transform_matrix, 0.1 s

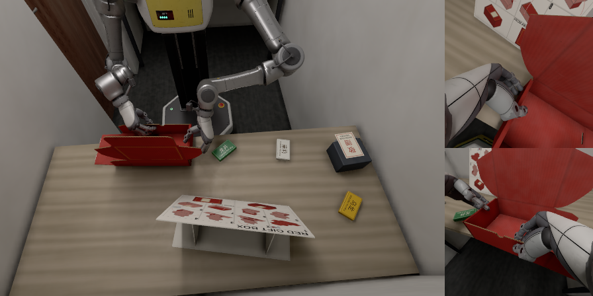R 493 -149 68, -8 56 -83, 100 1 -9, 0, tips 18 46 132, 26 60 134, 6 59 134, -11 58 131. L 609 13 77, 11 -70 -71, -70 -56 45, 37, tips 14 -25 134, 25 -79 135, 6 -78 135, -11 -78 131. Base. Camera 1085 110 899, -48 4 -88, 9 100 -1
right matrix: 0.041 0.996 -0.082 0.493 0.831 0.012 0.556 -0.149 0.555 -0.091 -0.827 0.068; gripper: 0.000; thumb: 0.018 0.046 0.132; index: 0.026 0.060 0.134; middle: 0.006 0.059 0.134; ring: -0.011 0.058 0.131
left matrix: 0.709 -0.697 0.108 0.609 -0.445 -0.561 -0.698 0.013 0.547 0.447 -0.707 0.077; gripper: 0.037; thumb: 0.014 -0.025 0.134; index: 0.025 -0.079 0.135; middle: 0.006 -0.078 0.135; ring: -0.011 -0.078 0.131
base: 0.000 0.000 0.000

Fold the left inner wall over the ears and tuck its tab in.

right matrix: 0.042 0.996 -0.084 0.493 0.831 0.012 0.556 -0.149 0.555 -0.093 -0.827 0.068; thumb: 0.017 0.080 0.112; index: 0.022 0.043 0.126; middle: 0.006 0.050 0.129; ring: -0.011 0.053 0.128
left matrix: 0.657 -0.752 0.058 0.624 -0.409 -0.420 -0.810 0.020 0.633 0.508 -0.584 0.087; gripper: 0.045; thumb: 0.013 -0.020 0.134; index: 0.025 -0.084 0.135; middle: 0.006 -0.083 0.135; ring: -0.011 -0.083 0.131
